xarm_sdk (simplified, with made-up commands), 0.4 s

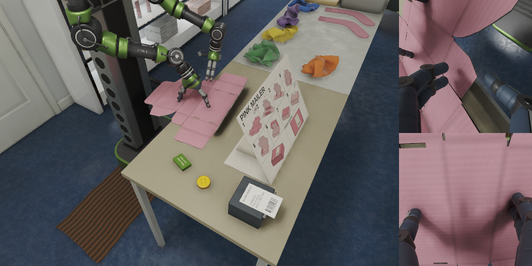R 353 -21 774, 1 1 -100, -99 -15 -1, 126, tips 0 -75 145, 12 74 146, -12 74 147. L 319 177 769, 16 -68 -72, -43 61 -67, 50, tips 0 34 145, 12 -33 147, -12 -33 147. Base. Camera 935 -807 1597, -40 56 -73, 84 54 -5
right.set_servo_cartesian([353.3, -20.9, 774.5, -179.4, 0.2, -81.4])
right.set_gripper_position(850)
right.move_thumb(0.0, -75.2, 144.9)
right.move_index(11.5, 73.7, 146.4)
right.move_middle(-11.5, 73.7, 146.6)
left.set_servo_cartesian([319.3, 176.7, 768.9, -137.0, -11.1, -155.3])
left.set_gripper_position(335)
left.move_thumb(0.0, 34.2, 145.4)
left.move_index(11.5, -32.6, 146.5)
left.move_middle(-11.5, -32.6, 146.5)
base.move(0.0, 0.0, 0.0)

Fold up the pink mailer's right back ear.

right.set_servo_cartesian([351.2, -21.8, 769.2, -180.4, 0.2, -81.3])
right.set_gripper_position(788)
right.move_thumb(0.0, -70.1, 147.9)
right.move_index(11.5, 70.7, 148.5)
right.move_middle(-11.5, 72.1, 147.7)
left.set_servo_cartesian([323.2, 144.9, 805.4, -137.0, -11.1, -155.3])
left.set_gripper_position(336)
left.move_thumb(0.0, 34.2, 145.9)
left.move_index(11.5, -33.0, 146.6)
left.move_middle(-11.5, -33.0, 146.6)
base.move(0.0, 0.1, 0.0)
